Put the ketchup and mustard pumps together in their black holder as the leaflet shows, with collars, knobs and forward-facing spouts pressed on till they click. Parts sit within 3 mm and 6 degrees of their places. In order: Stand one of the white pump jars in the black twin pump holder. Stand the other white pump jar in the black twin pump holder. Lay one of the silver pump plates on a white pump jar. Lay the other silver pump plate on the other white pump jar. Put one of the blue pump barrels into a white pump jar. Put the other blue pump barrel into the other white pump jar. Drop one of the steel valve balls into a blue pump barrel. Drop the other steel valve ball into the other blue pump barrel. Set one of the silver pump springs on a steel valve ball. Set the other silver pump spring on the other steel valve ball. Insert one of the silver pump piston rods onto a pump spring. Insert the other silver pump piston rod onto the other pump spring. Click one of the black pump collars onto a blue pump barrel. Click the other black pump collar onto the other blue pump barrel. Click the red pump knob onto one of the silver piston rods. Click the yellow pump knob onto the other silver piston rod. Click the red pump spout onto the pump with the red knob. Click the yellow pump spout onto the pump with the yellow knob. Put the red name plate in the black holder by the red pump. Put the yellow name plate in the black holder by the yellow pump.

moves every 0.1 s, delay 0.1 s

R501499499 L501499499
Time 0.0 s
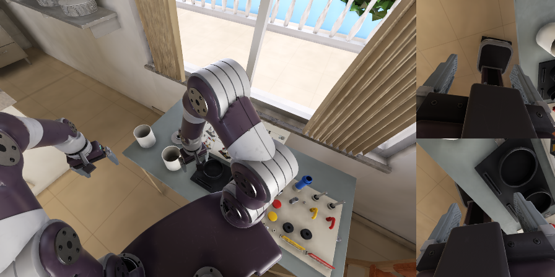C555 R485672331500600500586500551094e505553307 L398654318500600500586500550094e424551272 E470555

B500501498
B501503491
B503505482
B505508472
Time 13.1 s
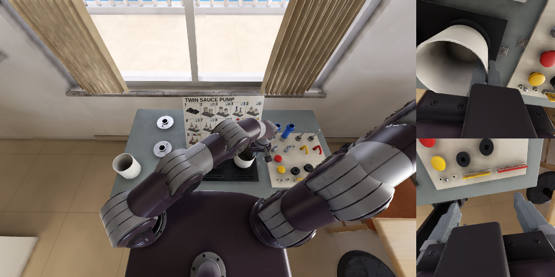C558 R631669317500600500600500500094e591562290 L559700345500600500600500500007e514603310 E500558

hold
hold
L499500499500500500512
hold
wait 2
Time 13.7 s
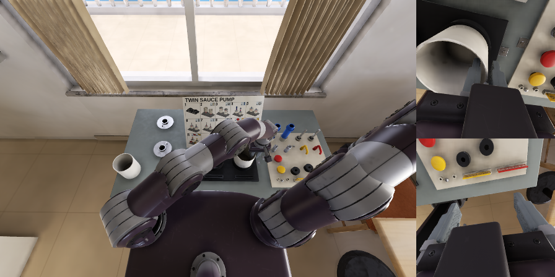C558 R631669317500600500600500500094e591562290 L559700345500600500600500500019e514603310 E500558

L499491499
L499476499
L495467499
L487466498
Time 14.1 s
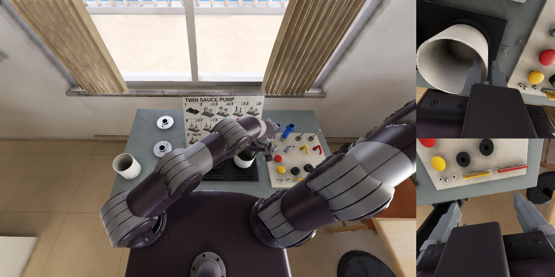C558 R631669317500600500600500500094e591562290 L559696344500600500600500500019e514600309 E500558

L474475497
L460487496
L449496495500500500517
L443498495
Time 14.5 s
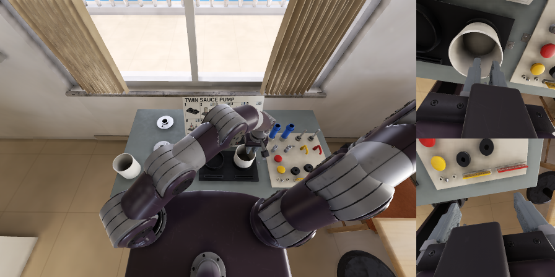C558 R631669317500600500600500500094e591562290 L550687344500600500600500500019e508586309 E500558

L441499495
L440500495
L440500494
L440501494
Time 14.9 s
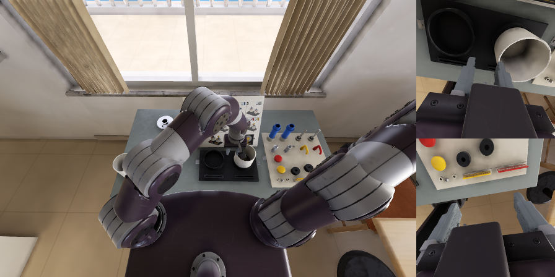C558 R631669317500600500600500500094e592562290 L527687342501600500600499500036e497575310 E500558

L439501495
L439501495
L440501495
L440501494
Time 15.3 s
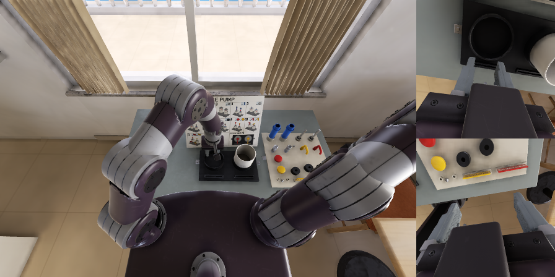C558 R631669317500600500600500500094e592562290 L502687340501600500600499500036e484568312 E500558

L440501494
L440501495
L440502495
L440502495
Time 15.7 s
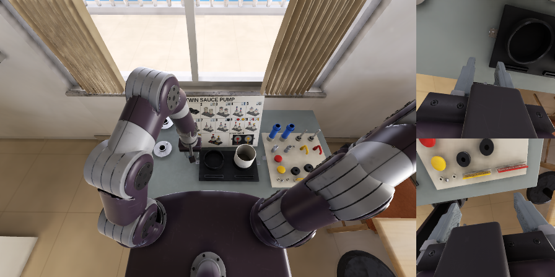C558 R632669317500600500600500500094e592562290 L478688338501600500600499500036e470565315 E500558

L440502495
L440501495
L440501495
L440501495
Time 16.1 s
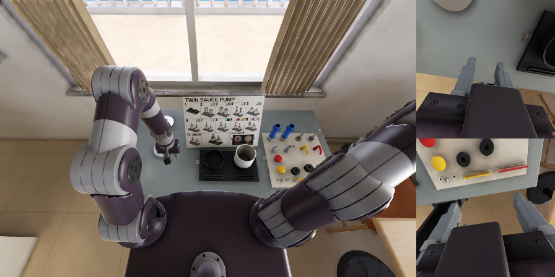C558 R632669317500600500600500500094e592562290 L454689337501600500600499500036e453565316 E500558

L439501495
L439502495
L440502495500500501500
L441501495
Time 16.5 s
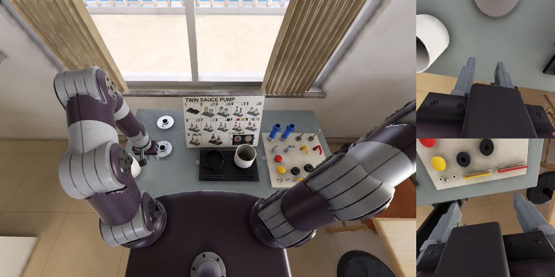C558 R632669317500600500600500500094e592562290 L430689335501600500600499500036e436566314 E500558

L449501496
L461501496
L475500497
L488499499
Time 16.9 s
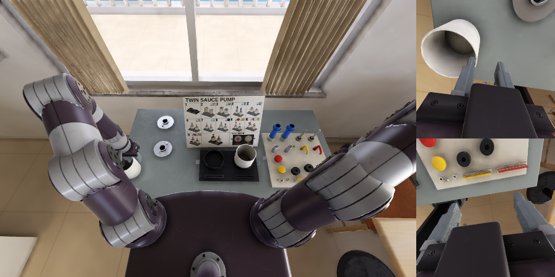C558 R632669317500600500600500500094e593562290 L410690333501600500600499500036e423568311 E500558

hold
L499500499
L499500499500500500500
hold
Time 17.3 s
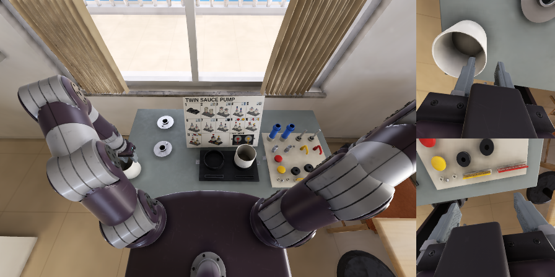C558 R632669317500600500600500500094e592562290 L407690333500600500600500500036e421568311 E500558

hold
hold
L499508498
L498517497
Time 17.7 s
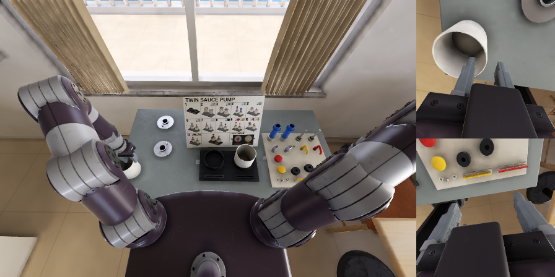C558 R632669317500600500600500500094e592562290 L406690333500600500600500500036e421569311 E500558

L498522497
L499521498
L500520499
L500517499
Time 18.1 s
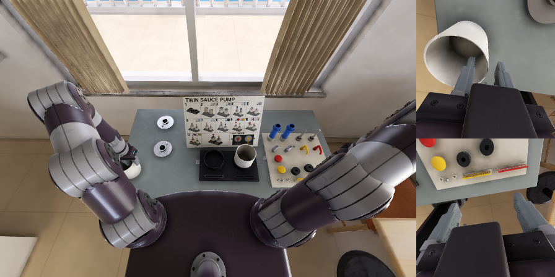C558 R632669317500600500600500500094e593562290 L406698332500600500600500500036e418575314 E500558

L500509499
hold
hold
L499500499500500500464
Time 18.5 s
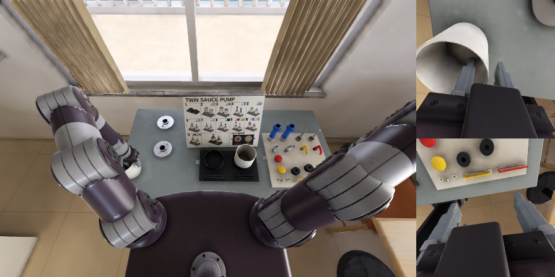C558 R632669317500600500600500500094e592562290 L406703332500600500600500500036e417579315 E500558

L499500499
hold
hold
L500499499
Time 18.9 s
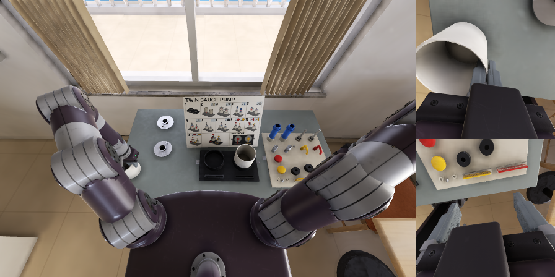C558 R632669317500600500600500500094e592562290 L406703332500600500600500500007e417579315 E500558

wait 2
L500486499
L502473499
L512468500
L524472501
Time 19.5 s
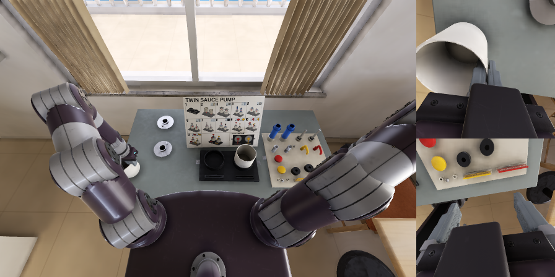C558 R632669316500600500600500500094e593562290 L406698332500600500600500500007e419575313 E500558

L537481502
L546490503
L551495503
L553495503
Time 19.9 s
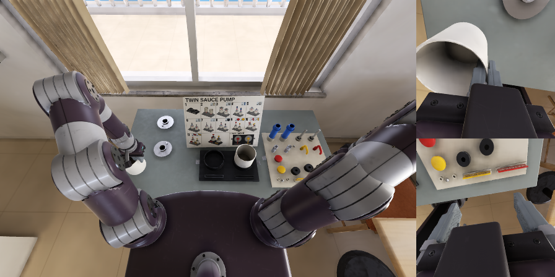C558 R632669317500600500600500500094e592562290 L420690334499600500600501500007e430567313 E500558

L554495503
L554495503
L554495502
L554495503
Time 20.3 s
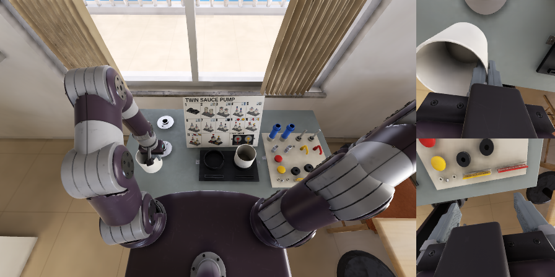C558 R632669317500600500600500500094e592562290 L442688335499600500600501500007e445564315 E500558

L554496504
L554496504
L554497503
L555497503
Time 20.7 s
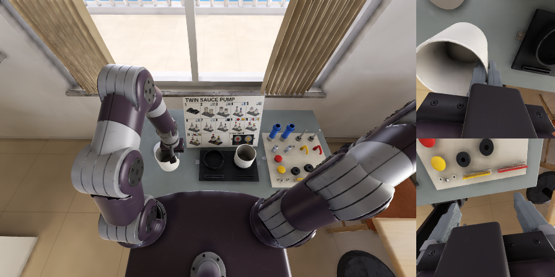C558 R632669317500600500600500500094e592562290 L465687337499600500600501500007e461564315 E500558

L555498503
L554499503500500500500
L552500504
L549500504
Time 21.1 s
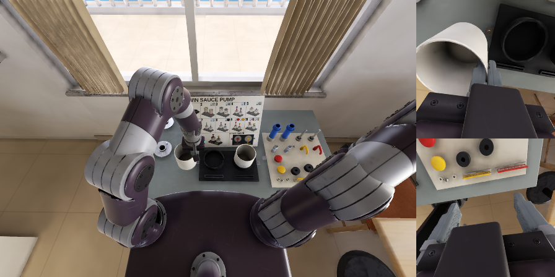C558 R632669317500600500600500500094e592562290 L484686339499600500600501501007e476565313 E500558

L539500502
L528500501
L514499500
hold
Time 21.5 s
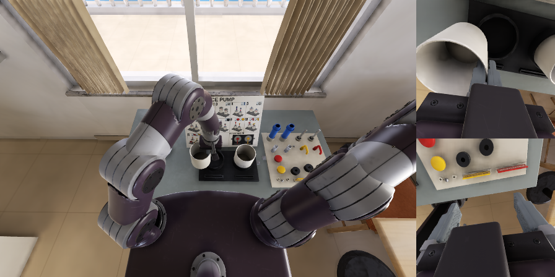C558 R631669317500600500600500500094e591562290 L504687340499600500600501500007e485569312 E500558

L500499499
hold
L502500500
L513502503
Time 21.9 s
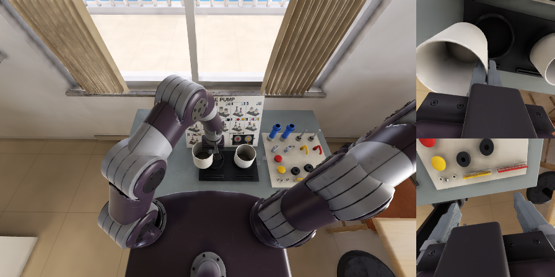C558 R631669317500600500600500500094e592562290 L505686341500600500600500500007e486569312 E500558

L525505507
L532506509
L531507508
L520509505
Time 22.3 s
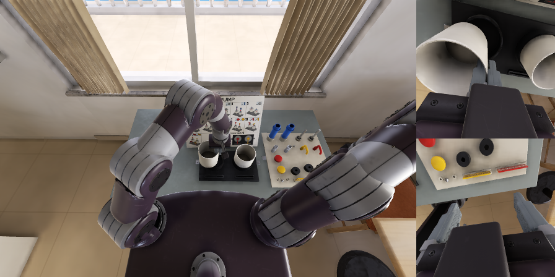C558 R632669317500600500600500500094e592562290 L513688343499600499600501501007e491573313 E500558

L508513502
L501517500
L499519499
L499517499
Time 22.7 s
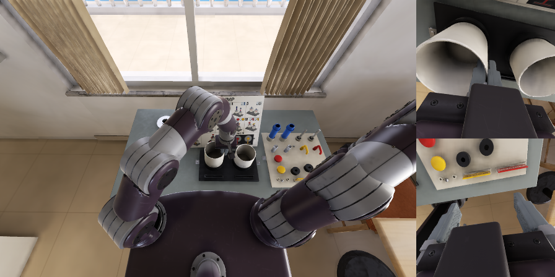C558 R631669317500600500600500500094e591562290 L520694345500600500600500500007e495579314 E500558

L499513499
L499507499
hold
hold
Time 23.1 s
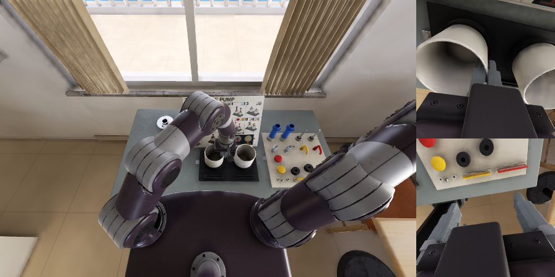C558 R631669317500600500600500500094e591562290 L520700345500600500600500500007e496584316 E500558

hold
L499500499500500500512
hold
hold
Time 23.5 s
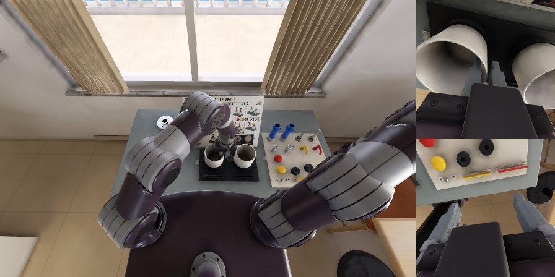C558 R631669317500600500600500500094e592562290 L520700345500600500600500500019e496584316 E500558

hold
L499497499
L499486499
L498473499
L494467500500497500500
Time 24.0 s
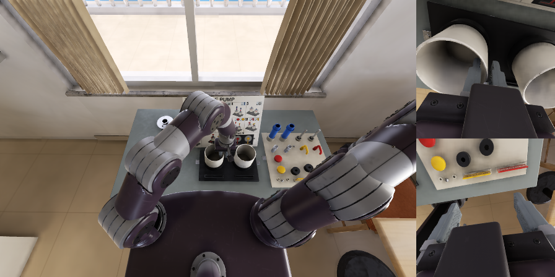C558 R631669317500600500600500500094e592562290 L520698345500600500600500500019e496583315 E500558

L487469502500492500500
L475479505500485500500
L463490508500478500539
L453498510500472500500
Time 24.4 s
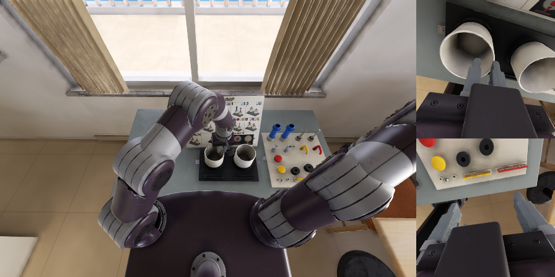C558 R631669317500600500600500500094e592562290 L516687346500600500600500508019e490573313 E500558

L448500511500468501500
L446502510500467501500
L447505511500468501500
L448511510500468501500
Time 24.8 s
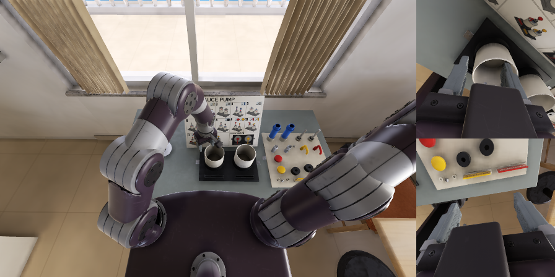C558 R631669317500600500600500500094e592562290 L495687351500600500585499552058e479570317 E500558

L449516511500469501500
L449519511500469501500
L450520510501470501500
L450521510501470501500
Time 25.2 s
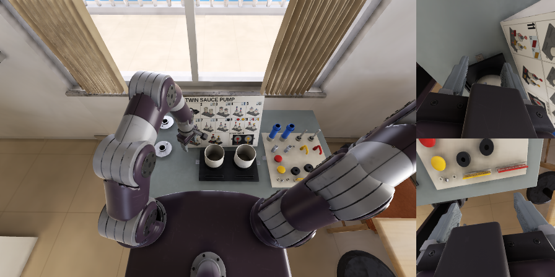C558 R632669317500600500600500500094e592562290 L474693355500600499554500584058e466574323 E500558

L450521510501470501500
L450521510500470500500
L450521510500470500500
L452520511501471501500
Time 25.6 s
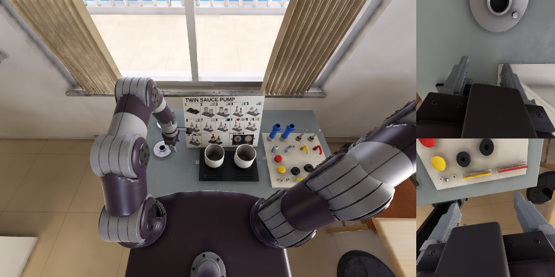C558 R632669316500600500600500500094e592562290 L454702360501600499514501599058e453582329 E500558

L455519510501473502500
L464515507501478501500
L474510505501484501500
L486505503501492501500
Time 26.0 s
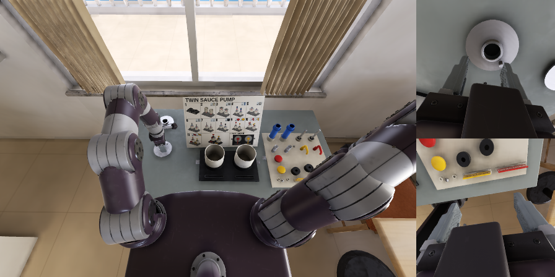C558 R632669316500600500600500500094e592562290 L436709363501600500476501597058e441590332 E500558

L494502501500497501500
L499500499
hold
hold
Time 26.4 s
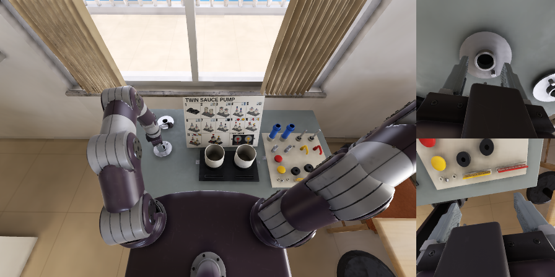C558 R632669316500600500600500500094e592562290 L432711364500600500469500595058e439592332 E500558

hold
L501508499
L502516500
L501518500
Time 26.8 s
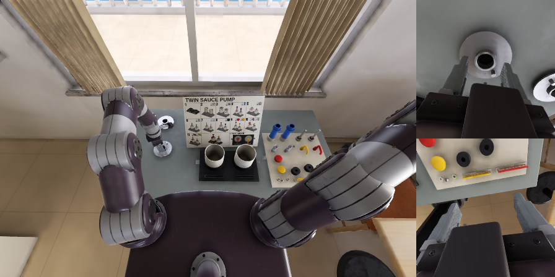C558 R632669316500600500600500500094e592562290 L433711364500600500469500595058e439593332 E500558

L500515500
L499509499
hold
hold
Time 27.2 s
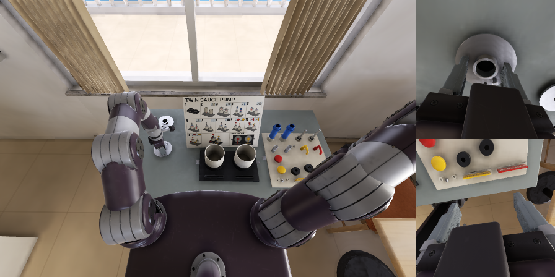C558 R632669316500600500600500500094e592562290 L433718364500600499469501595058e439599334 E500558

L500499499501500500460
L500499500500500500460
L499499499500500500460
hold
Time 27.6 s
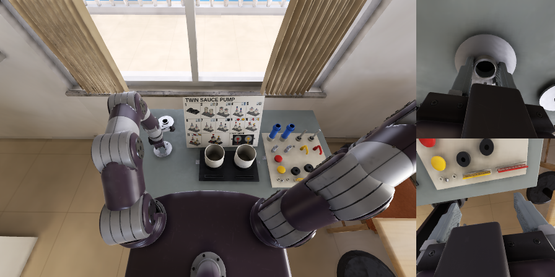C558 R632669316500600500600500500094e592562290 L433718365500600500469500595041e439599334 E500558

L499499499
hold
hold
L502487499500502500500
L506475499500505500500
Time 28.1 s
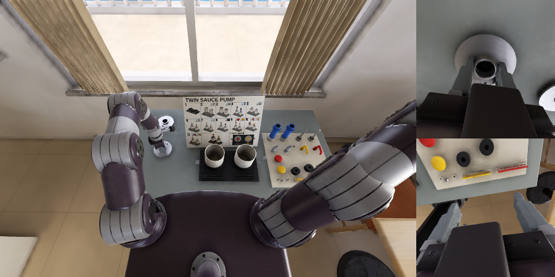C558 R632669316500600500600500500094e592562290 L433719365500600500469500595041e439599334 E500558

L517467498500513499500
L527466496500521499500
L535463495500527500500
L538461495499529500500
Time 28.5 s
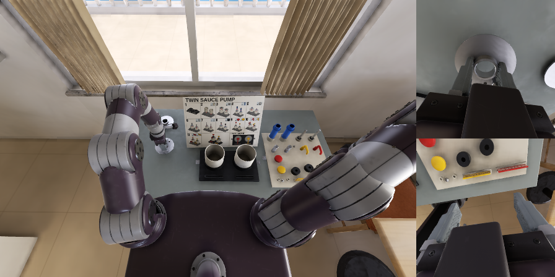C558 R632669316500600500600500500094e592562290 L440707364500600501486499599041e444588331 E500558

L540461494499530499500
L541463494499532499500
L544467494499534499500
L548473494500537499500
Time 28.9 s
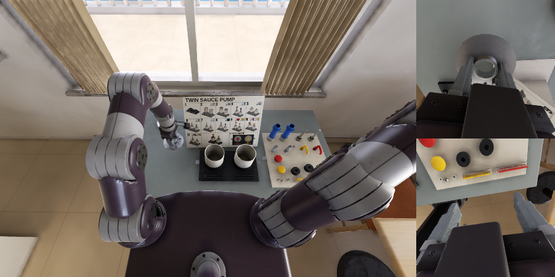C558 R632669316500600500600500500094e592562290 L456691362500600500529500596041e455575325 E500558

L551482494500540499500
L553489493499541499500
L555494493499542499500
L555496493500542499500
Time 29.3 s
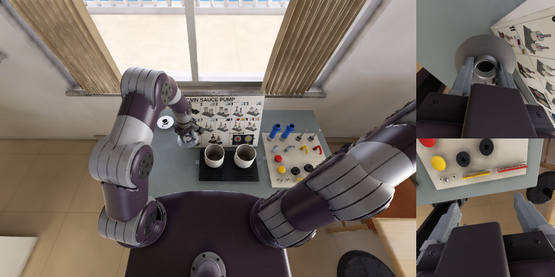C558 R632669317500600500600500500094e592562290 L477683360500600500575500566041e467569321 E500558

L555498493500543499500
L555499493500543499500
L555500493500543499500
L555500493500542499500
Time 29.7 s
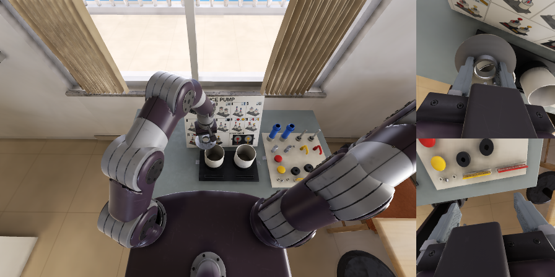C558 R632669316500600500600500500094e592562290 L500683358499600500599501512041e481572318 E500558

L554499493500541499500
L550499493500539498500
L540499494500531498500
L529500496500522499500
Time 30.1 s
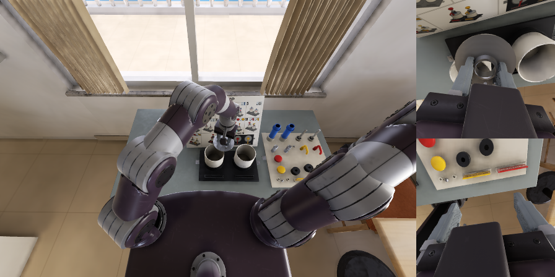C558 R631669316500600500600500500094e591562290 L522683355499600500589500455041e492577315 E500558

L515499497500512499500
hold
hold
L499499500500500500500
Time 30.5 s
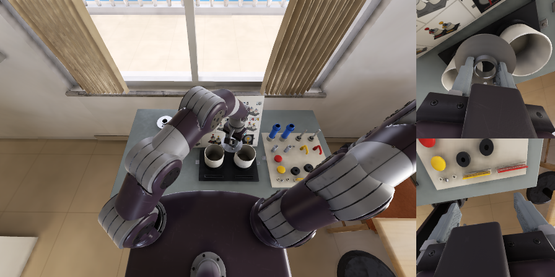C558 R631669316500600500600500500094e591562290 L530683354500600500578500438041e496579314 E500558

hold
hold
L509501493
L519502487
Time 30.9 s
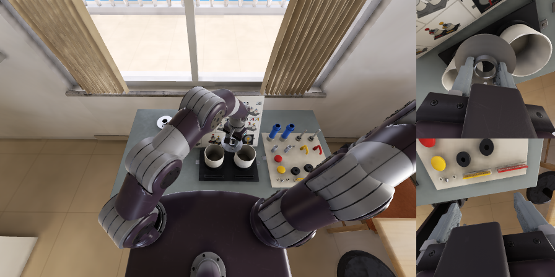C558 R631669316500600500600500500094e592562290 L530683354500600500578500437041e496579314 E500558

L528504483500501500500
L531504482
L529505483501501500500
L524504486
